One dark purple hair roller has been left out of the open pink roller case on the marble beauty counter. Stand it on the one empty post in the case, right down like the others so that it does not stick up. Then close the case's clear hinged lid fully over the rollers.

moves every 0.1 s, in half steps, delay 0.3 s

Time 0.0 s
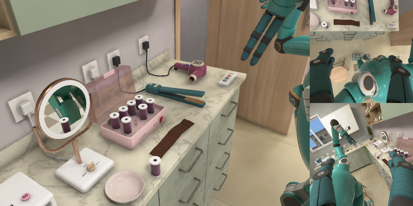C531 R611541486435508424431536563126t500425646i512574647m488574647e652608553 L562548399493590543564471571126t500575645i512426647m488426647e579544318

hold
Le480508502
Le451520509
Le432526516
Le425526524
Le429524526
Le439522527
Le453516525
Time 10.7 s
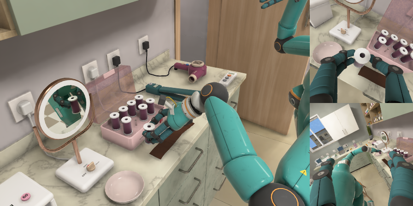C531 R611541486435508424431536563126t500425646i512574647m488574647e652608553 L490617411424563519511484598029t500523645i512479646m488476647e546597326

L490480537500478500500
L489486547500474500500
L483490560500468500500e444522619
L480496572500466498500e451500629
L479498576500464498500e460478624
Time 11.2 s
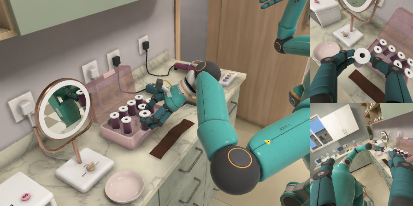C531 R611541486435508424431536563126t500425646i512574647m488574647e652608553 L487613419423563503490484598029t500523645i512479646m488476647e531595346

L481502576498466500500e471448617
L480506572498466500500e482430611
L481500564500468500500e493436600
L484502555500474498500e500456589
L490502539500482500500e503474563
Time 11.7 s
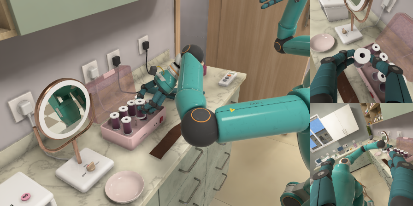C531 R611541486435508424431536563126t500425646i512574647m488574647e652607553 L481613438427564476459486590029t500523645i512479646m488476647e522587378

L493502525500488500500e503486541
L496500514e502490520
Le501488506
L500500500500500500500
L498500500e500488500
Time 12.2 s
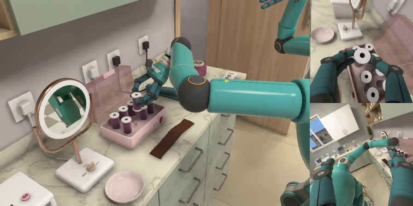C531 R611541486435508424431536563126t500425646i512574647m488574647e652608553 L478613447432564464444486582029t500523645i512479646m488476647e522580394

Le500490502
hold
hold
hold
L496510502500502498500
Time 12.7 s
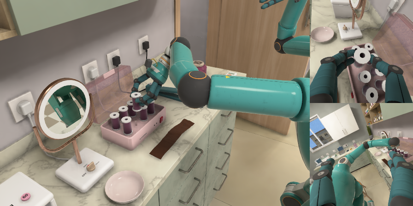C531 R611541486435508424431536563126t500425646i512574647m488574647e652607553 L478613447432564464444486582029t500523645i512479646m488476647e522577394

L490522501e500500500
L488536501498502496500e500496500
L488540503498504496500e500496498
L492536501e500496500
L496524500e502494502
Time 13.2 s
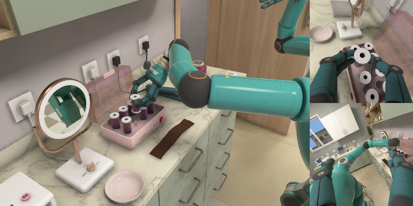C531 R611541486435508424431536563126t500425646i512574647m488574647e652608553 L477618448432565465445487582029t500523645i512479646m488476647e522577394

L500516500
hold
L500506500
hold
hold
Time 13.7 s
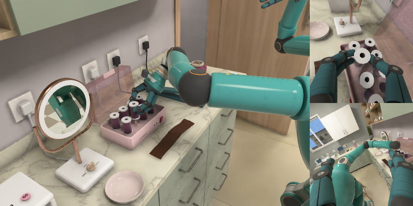C531 R611541486435508424431536563126t500425646i512574647m488574647e652608552 L475624448433565465446488583029t500523645i512479646m488476647e522577394

hold
L500506500
L500514500
L500518502
L500518502
L500524500
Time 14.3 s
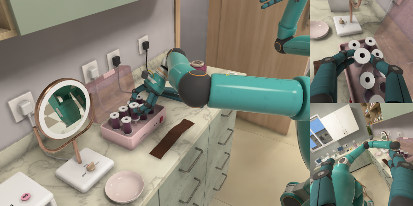C531 R611541486435508424431536563126t500425646i512574647m488574647e652608552 L475626448433565465446488583029t500523645i512479646m488476647e522578394

L500530500
L500528500
L500520500
L500510500
L500504500
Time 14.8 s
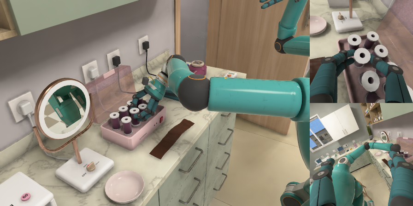C531 R611541486435508424431536563126t500425646i512574647m488574647e652608552 L475632448433565465446488583029t500523645i512479646m488476647e522581395

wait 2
Lt500491497i500506498m500510497
Lt500501500i500501500m500501500
Lt500501500i500499500m500499500
Lt500502500i500497500m500497500
Lt500503500i500496500m500496500
hold
Li500497500m500499500
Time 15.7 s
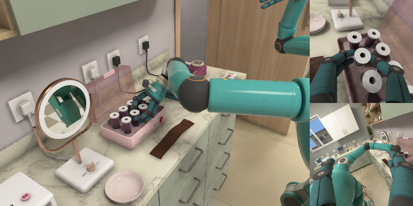C531 R611541486435508424431536563126t500425646i512574647m488574647e652608552 L475633448433565465446488583034t500526645i512477646m488473647e522581395

Lt500501500i500497500
Lt500501500
Li500498501
Lt500501500
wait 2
L500486500
L500472500t500504500i500496500m500496500
L500452500t500513500i500487500m500487500
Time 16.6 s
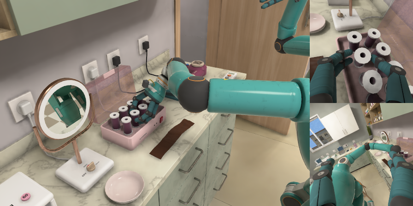C531 R611541486435508424431536563126t500425646i512574647m488574647e652608552 L475633448433565465446488583041t500529645i512472647m488471647e522581395

L498438500500502500500t500521500i500479500m500480500
L489434505498504500500t500526500i500474500m500474500
L481442508496508500500t500525500i500475500m500475500
L475450509496512500500t500516500
L473452511496514502500t500509500
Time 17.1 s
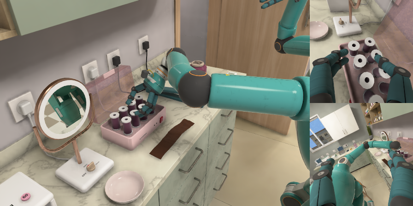C531 R611541486435508424431536563126t500425646i512574647m488574647e652608552 L474620448432565466447489584078t500549646i512453647m488453647e522575394

L471452511494514501500i500497499
L471452511494514501500t500501500
L470454513494514501500
L470454513494514499500
L470454513494514499500
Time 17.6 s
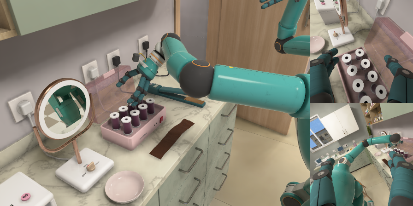C531 R611541486435508424431536563126t500425646i512574647m488574647e652608552 L467607451428564471458493590112t500565646i512437647m488437647e523569395

L471454511496514502500
L466458514496512502500
L460464518496512502500
L457476523496510502500
L455486527496508500500
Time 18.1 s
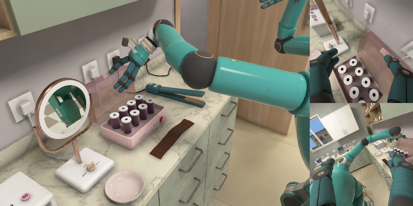C531 R611541486435508424431536563126t500425646i512574647m488574647e652608552 L458595455425562477469497595112t500565646i512436647m488437647e525564397

L452500529498506500500
L452510531
L454518531
L458522530
L467534522
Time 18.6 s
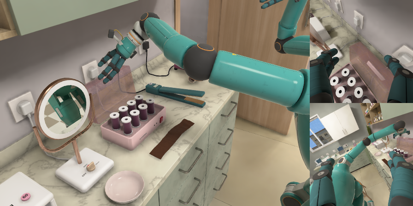C531 R611541486435508424431536563126t500425646i512574647m488574647e652608552 L446592462424562480475500597112t500565646i512436647m488437647e527565409

L478546514
L492554503
L504554496
L509550493
L505536494
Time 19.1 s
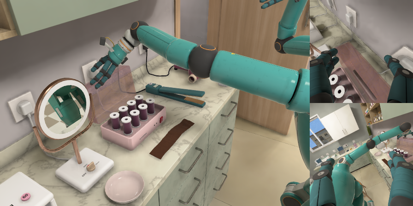C531 R611541486435508424431536563126t500425646i512574647m488574647e652608552 L438602467423561480475500597112t500565646i512436646m488437647e531572421

L504516496
Lt500499500
hold
L500512500
L502510498t500498500
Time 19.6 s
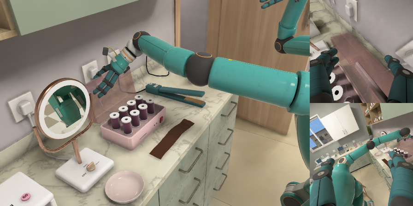C531 R611541486435508424431536563126t500425646i512574647m488574647e652608552 L440608466424562481475498597113t500566645i512436646m488437647e529574417

L509504493
L520498486
L537490476
L552482466t500498501
L561482459
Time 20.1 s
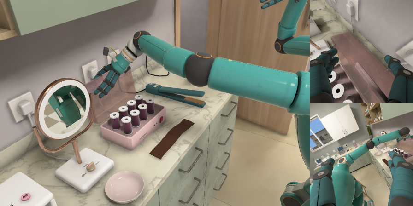C531 R611541486435508424431536563126t500425646i512574647m488574647e652608552 L443607464424562481474498597112t500566645i512436646m488437647e528573413

L565484455t500497501
L568490453
L568496453
L568502453
L567510455t500500501
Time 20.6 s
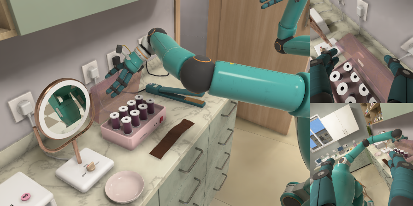C531 R611541486435508424431536563126t500425646i512574647m488574647e652608552 L458603454424562481475499597110t500564646i512436646m488437647e523568393

L563520457
L561528459t500501500
L557538460
L552542466e501504470
L541542472
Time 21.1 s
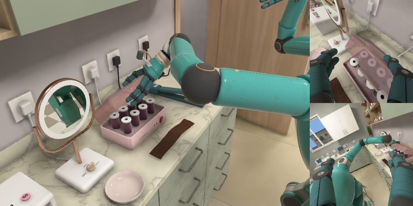C531 R611541486435508424431536563126t500425646i512574647m488574647e652608552 L475607442423562481476500597111t500564646i512436646m488437647e523567379

L532536479
L524532485
L520530486
L515528490
L511524493
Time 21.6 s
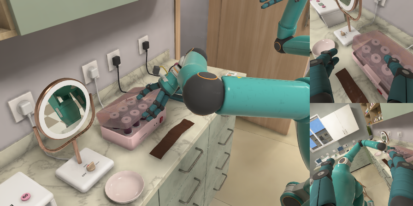C531 R611541486435508424431536563126t500425646i512574647m488574647e652607553 L486617435424562481475500597111t500564646i512436646m488437647e523570373

L507522495
L507522495
L506522497
L506520497
L504520498
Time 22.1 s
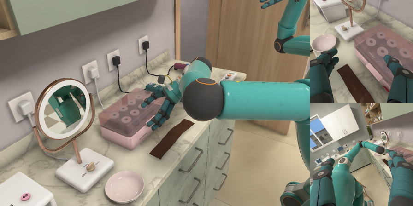C531 R611541486435508424431536563126t500425646i512574647m488574647e652608553 L489623433424562481475499597111t500564646i512436646m488437647e523572372

L504518498494502497500t500499500
hold
L502516500
L502514500
L502504500t500497500
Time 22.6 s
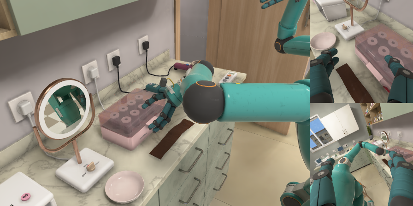C531 R611541486435508424431536563126t500425646i512574647m488574647e652608553 L489624433422560482474496596113t500566645i512436646m488437647e523573371

L504490500t500502501i500496500m500495500
L506468497t500507501i500490500m500489499
L510444487
L520436468t500507500m500495500
L528440449
L528448447
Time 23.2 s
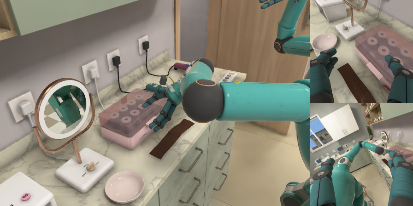C531 R611541486435508424431536563126t500425646i512574647m488574647e652607553 L490620432423561481475499597125t500571646i512429646m488429647e524570370

L523458452
L518470466
L513480477
L505490489
hold
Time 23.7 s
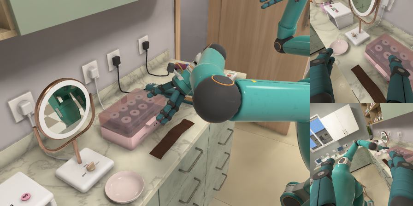C531 R611541486435508424431536563126t500425646i512574647m488574647e652608553 L497605420423561481476500597126t500576646i512426646m488426647e529563357

hold
hold
hold
hold
hold
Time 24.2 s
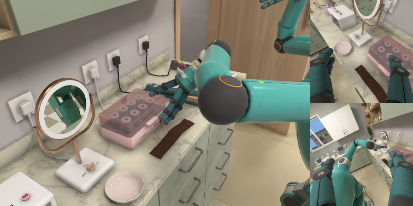C531 R611541486435508424431536563126t500425646i512574647m488574647e652608553 L498604418424561481475500597126t500576646i512426646m488426647e529563356

hold
hold
hold
hold
hold
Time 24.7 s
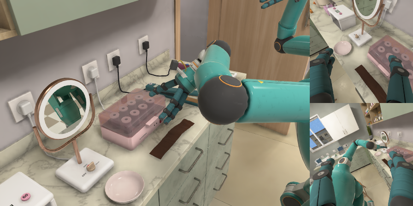C531 R611541486435508424431536563126t500425646i512574647m488574647e652608553 L498604418424561481475500597126t500576646i512426646m488426647e529563356

done
